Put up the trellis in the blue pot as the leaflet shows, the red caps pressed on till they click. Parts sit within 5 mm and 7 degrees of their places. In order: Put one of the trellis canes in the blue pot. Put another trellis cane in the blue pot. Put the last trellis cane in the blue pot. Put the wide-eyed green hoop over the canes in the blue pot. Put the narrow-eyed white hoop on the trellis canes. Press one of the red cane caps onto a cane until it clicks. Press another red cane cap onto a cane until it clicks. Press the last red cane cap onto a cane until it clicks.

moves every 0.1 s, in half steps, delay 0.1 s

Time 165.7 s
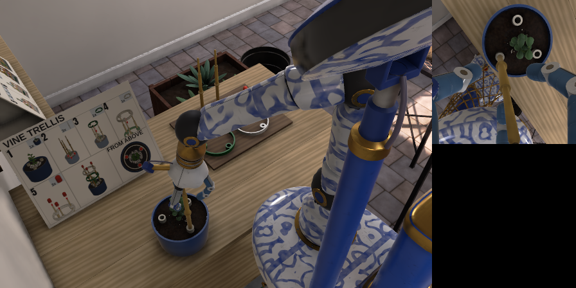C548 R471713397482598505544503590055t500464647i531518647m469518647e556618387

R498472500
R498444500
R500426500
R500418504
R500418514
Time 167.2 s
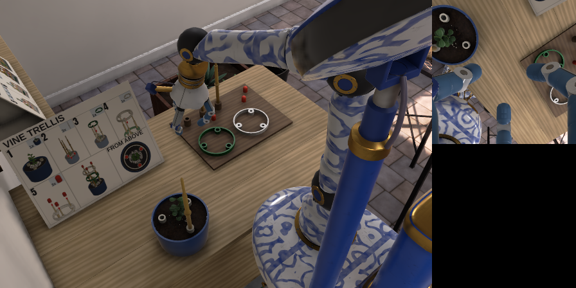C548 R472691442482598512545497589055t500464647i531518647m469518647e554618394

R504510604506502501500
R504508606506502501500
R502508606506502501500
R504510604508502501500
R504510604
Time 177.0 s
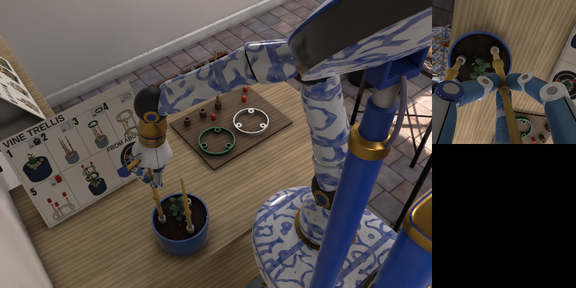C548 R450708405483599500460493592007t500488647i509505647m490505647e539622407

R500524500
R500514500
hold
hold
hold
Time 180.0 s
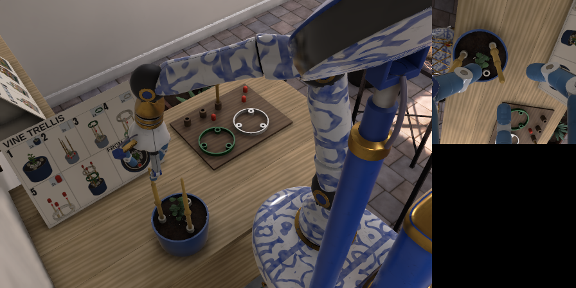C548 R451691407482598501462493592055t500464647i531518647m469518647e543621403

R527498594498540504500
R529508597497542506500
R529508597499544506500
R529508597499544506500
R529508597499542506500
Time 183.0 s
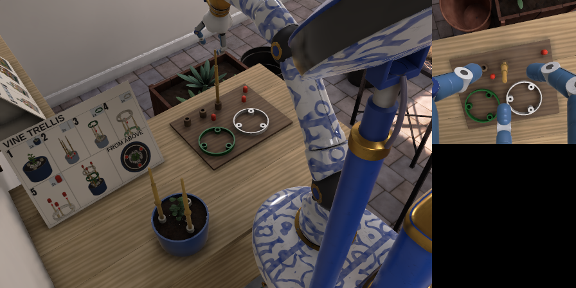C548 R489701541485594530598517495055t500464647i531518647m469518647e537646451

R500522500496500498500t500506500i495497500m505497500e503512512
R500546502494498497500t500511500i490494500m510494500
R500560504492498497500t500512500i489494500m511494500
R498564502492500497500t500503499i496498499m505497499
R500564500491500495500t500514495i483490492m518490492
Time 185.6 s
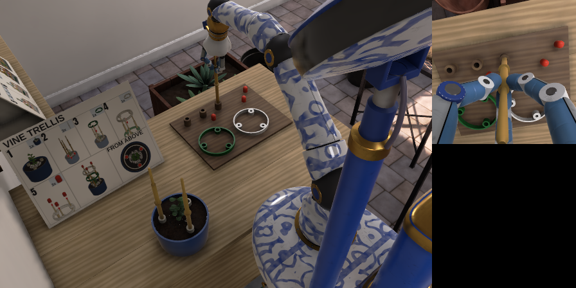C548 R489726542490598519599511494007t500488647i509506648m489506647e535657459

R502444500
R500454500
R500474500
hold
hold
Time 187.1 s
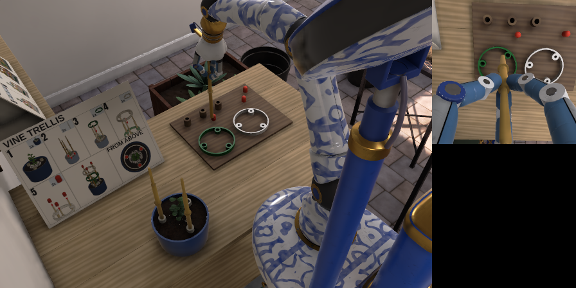C548 R484706506488598517598509518007t500488647i509507647m489506647e542631434

R485472399498480498500
R485472399498480498500
R487472399498480498500
R487472399498480498500
R485472399496478498500
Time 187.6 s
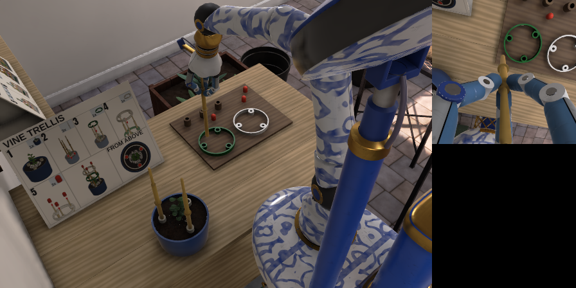C548 R481698477486598514593508536007t500488647i509507647m489506647e548622415

R485472399496478498500
R484476397498480500500
R486484397498480500500
R484492397498480498500
R484502397498480498500
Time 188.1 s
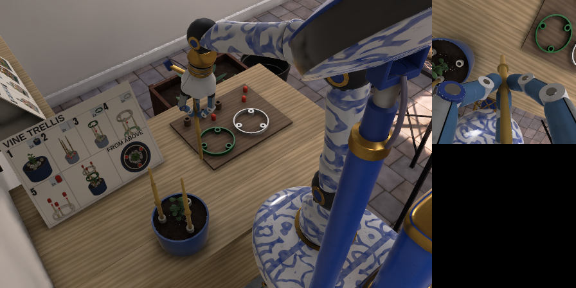C548 R477693449484598510584508553007t500488647i509507647m489506647e553619398

R484510397498480500500
R487516399498480500500
R488518407498480500500
R490516429498484500500
R494512450498490500500
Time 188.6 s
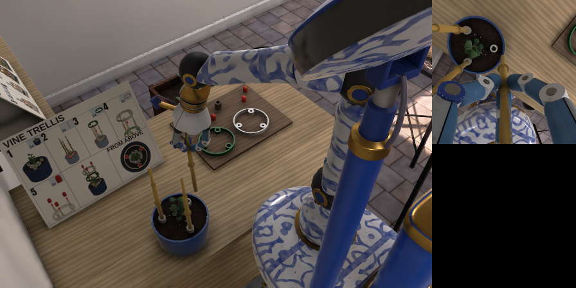C548 R473696421482598507573508568007t500488647i509507647m489506647e558618388

R495504474
R499500492
R500500500
hold
hold
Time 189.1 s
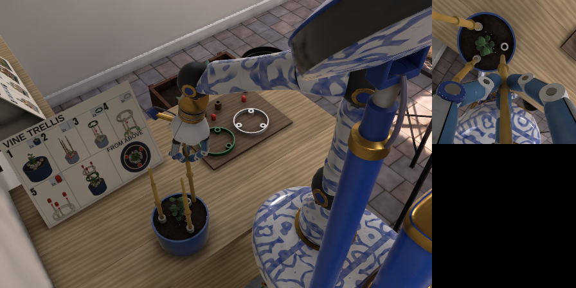C548 R472698416482598506571508570007t500488647i509507647m489506647e559618387

hold
R487504508
R475508513
R474510515500498500500
R479510512
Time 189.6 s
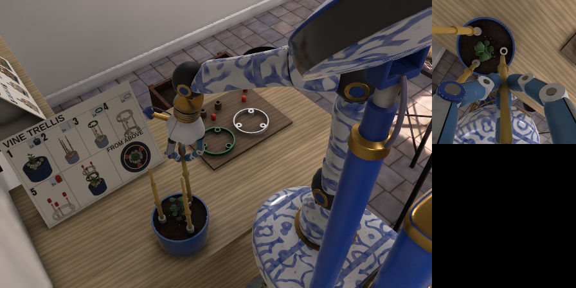C548 R469699418482598506571508570007t500488647i509507647m489506647e556618390

R489512505
R498514502
R504514500
R504512500
R502508500
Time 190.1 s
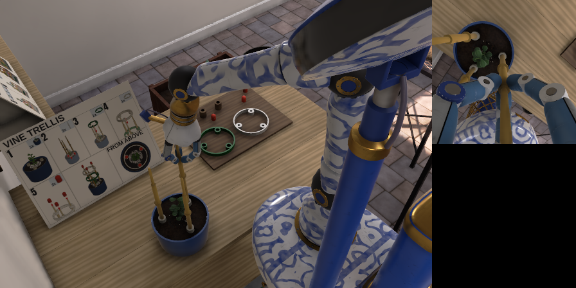C548 R467703419482598506570508571007t500488647i509507647m489506647e553618394

hold
hold
hold
R500512498
R502526498500500502500
R502532498
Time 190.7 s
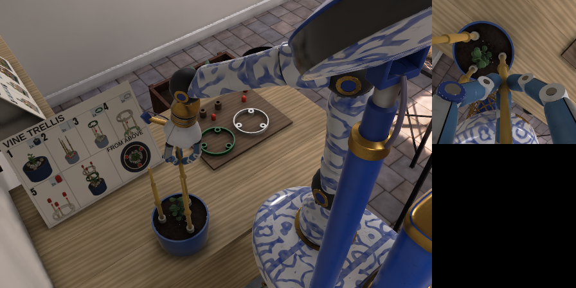C548 R467704419482598506570508571007t500488647i509507647m489506647e553618394

R502530498
R502528500
R502524500
R502514500
R500504500
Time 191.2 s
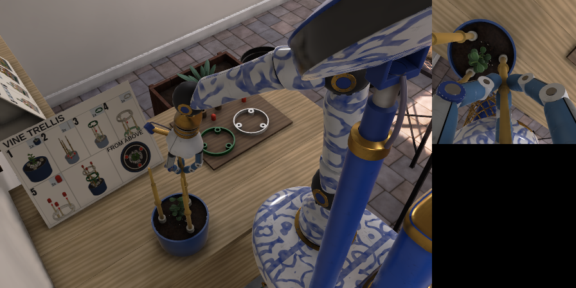C548 R467713419481598506570509571007t500488647i509507647m489506647e552619396

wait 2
Rt500500499i500499500m501499500
Rt500501500i499500500m501500500
Rt500499500i501500500m499501500
Rt500499500i501501500
Rt500498499i501501499m498501499
Rt500498499i502501499m498501499
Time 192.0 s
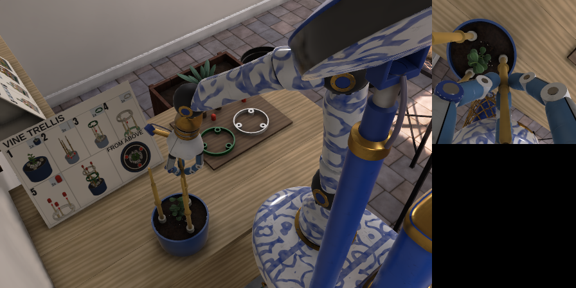C548 R467713419481598506570509571011t500486647i511508648m488507648e551619396

Rt500493500i508504499m493504500
Rt500488500i512506499m490506500
Rt500484500i515507500m486508500
R500500500t500489500m490506500
hold
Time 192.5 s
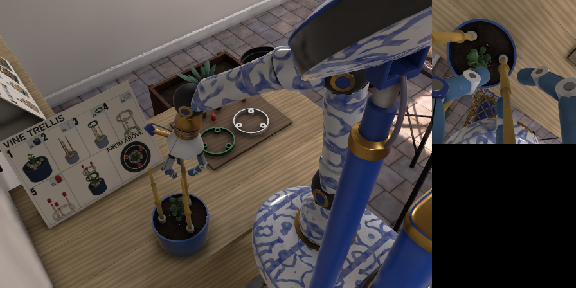C548 R467713419481598506570509571040t500471647i524514647m476513647e551619396

hold
hold
hold
hold
hold
R500486500
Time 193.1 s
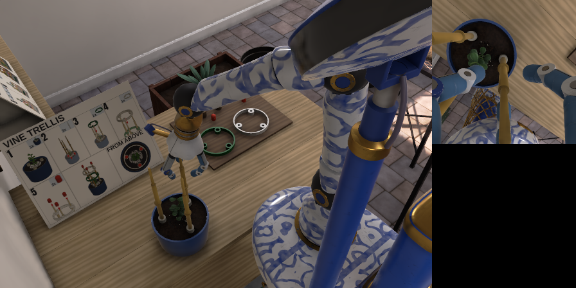C548 R467713419481598506570509571047t500468647i528516647m472516647e551619396

R500460500
R500438500
R500424500
R498418504502500500500
R499418512502502502500
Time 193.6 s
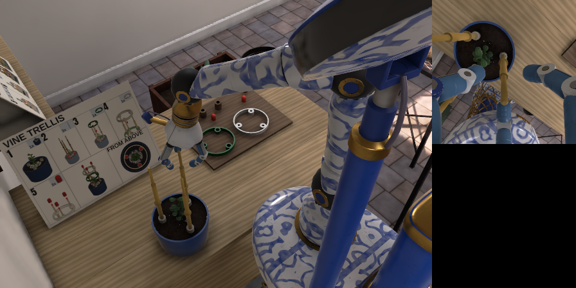C548 R467701419481598506570509571048t500468647i528516647m472516647e555618392

R504438536503504506500
R508466570506506513500
R510496591506506515500
R510518593508508515500
R510538589507508511500
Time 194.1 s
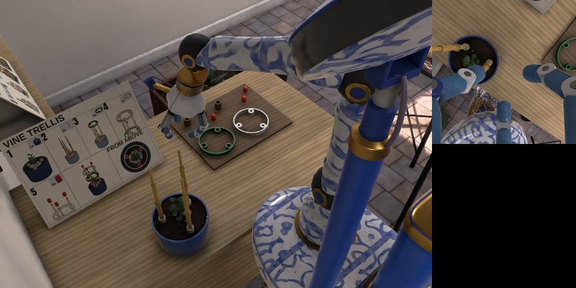C548 R469688432473596511572513568048t500468647i528516647m472516647e558618389

R509558578507508505500
R506570570506508501500
R506576568504510500500
R507578564504510500500
R507578562504508500500
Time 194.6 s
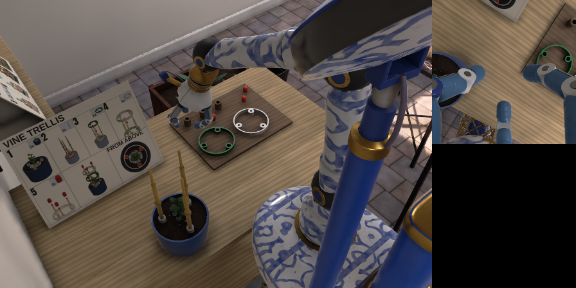C548 R470703454470594517577513563048t500468647i528516647m472516647e553619399

R505578562504508498500
R505578562504508498500
R505578564504508498500e472524570
R505578564502508498500
R503576564500508496500
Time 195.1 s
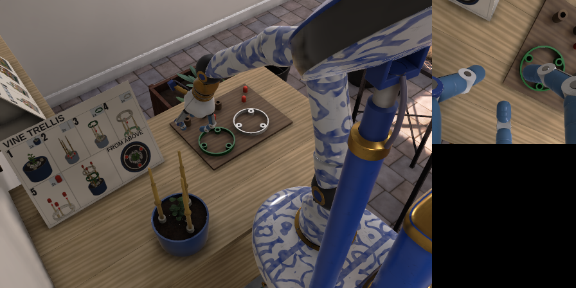C548 R472725472474594522582510557048t500468647i528516647m472516647e544623417

R503576566497508490500
R503574566490508485500
R502572568484508482500
R501566566481508478500
R499560563479506476500
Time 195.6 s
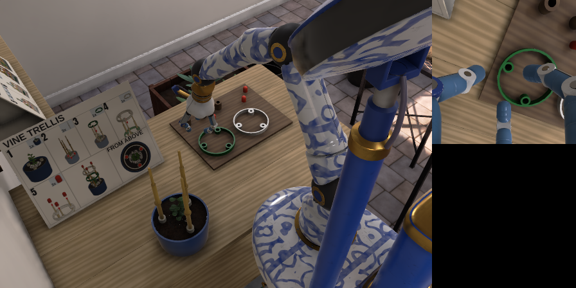C548 R473746491486598515586505550048t500468647i528516647m472516647e533637438

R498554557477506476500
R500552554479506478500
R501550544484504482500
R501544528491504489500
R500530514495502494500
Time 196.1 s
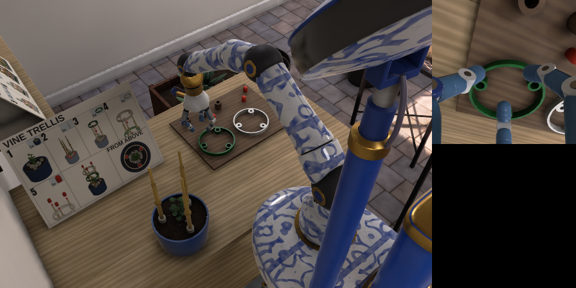C548 R474761505508600495589495545048t500468647i528516647m472516647e521663456

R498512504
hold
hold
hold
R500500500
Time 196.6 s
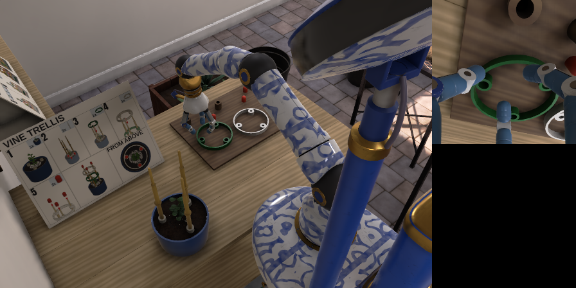C548 R474765507510599493589494545048t500468647i528516647m472516647e519669458

R502500498500492500500
R505498491500476500500e510490501
R506498485502460500500
R508496483502448500500
R510496481500440500500
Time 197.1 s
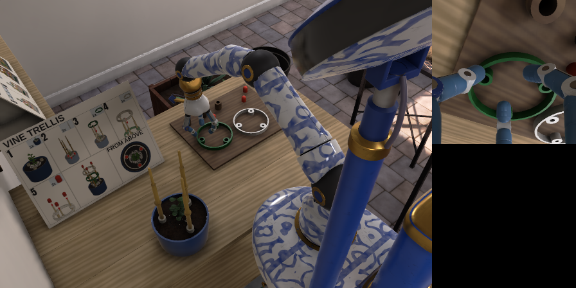C548 R475765505512599496577493563048t500468647i528516647m472516647e521666457

R512496479500438500500
R512498479500440500500
R510498479500440500500
R510496481500438498500
R510496479500438498500e522478498
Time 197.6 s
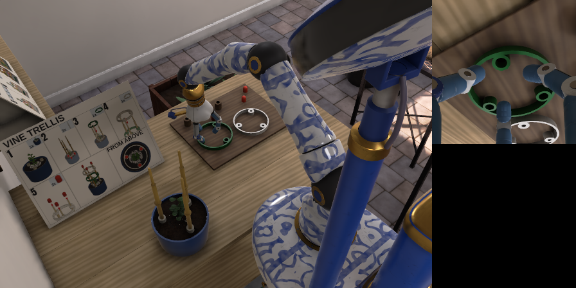C548 R478765500512599504529493596048t500468647i528516647m472516647e524659455

R510496479500440500500
R512498481500440500500
R512498479500440500500
R510496481500440500500
R512496481500438500500
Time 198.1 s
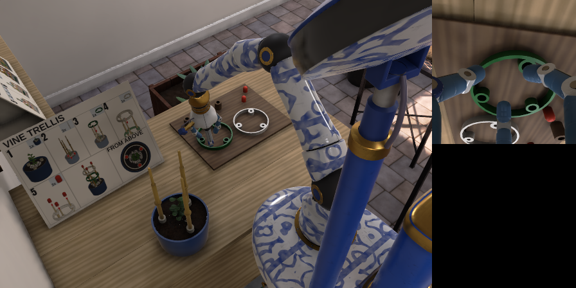C548 R481764494508599511470491595048t500468647i528516647m472516647e530652453

R512498481500438498500
R512498481500440498500
R510498481500442500500e532490502
R508504485500452500500
R505516489498470500500
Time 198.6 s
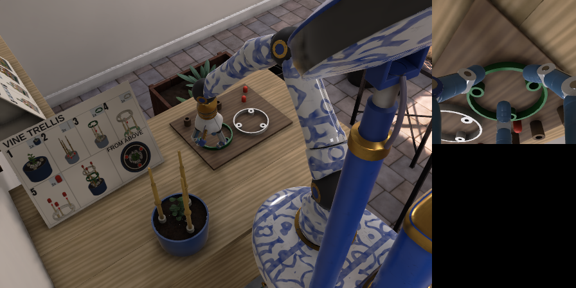C548 R484763489501599515423491563048t500468647i528516647m472516647e537647452

R503518494498486500500
R502510498500494500500
hold
hold
R500504500496500500500t500505500i495497500m505497500
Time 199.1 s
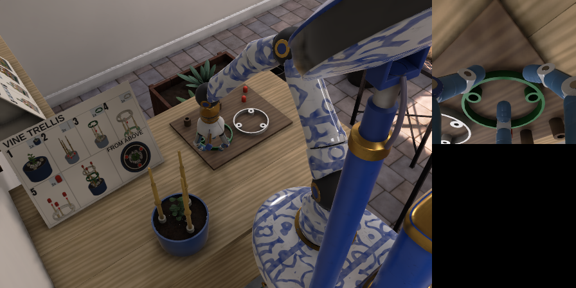C548 R484766488500599515417492554048t500468647i528516647m472516647e539648453

R500508500494500501500
R500510500494500499500t500505500i495497500m505497500
R502512500494500499500t500503500
R502512500494500501500t500509497i489494495m511494495
R502512500494500501500t500502500i497499500m503499500
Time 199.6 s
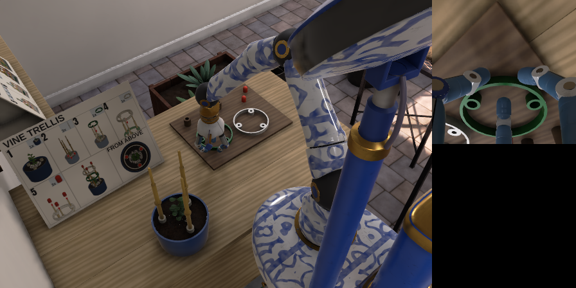C548 R484769488500600510416495555034t500475647i522513647m478513647e539651456

R502512500t500506498i492495497m508496497
R500510500496500500500t500511495i486492493m514492493
R500506500t500499501i503501501m497501501
R500502500498500500500t500494503
Ri511507505m489506505
